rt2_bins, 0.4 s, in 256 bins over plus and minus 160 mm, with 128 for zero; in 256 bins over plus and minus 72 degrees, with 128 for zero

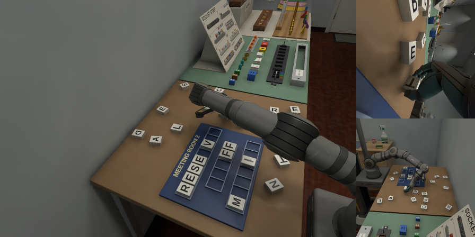R 431 -251 20, -70 9 -71, -12 -99 0, 34, tips 13 17 104, 18 63 105, 4 64 105. Base. Camera 360 379 556, 37 -67 -65, -90 -43 -6

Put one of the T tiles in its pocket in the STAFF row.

0 127 120 148 128 123 131 195 128 127 129 128 129 128 128 129 128 128 128 128
